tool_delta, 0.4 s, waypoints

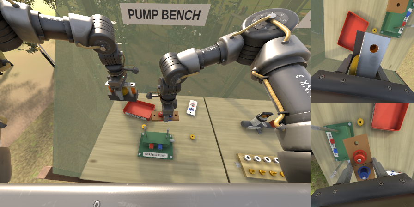R 55 471 312, 0 100 0, -2 0 100, 56. L -171 392 399, 0 100 0, -9 0 -100, 56. Base. Head 0 50. Camera 649, 0 77 64, 100 0 0

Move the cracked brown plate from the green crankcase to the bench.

R483528597499500499490 L500501498500500500490 B501500500
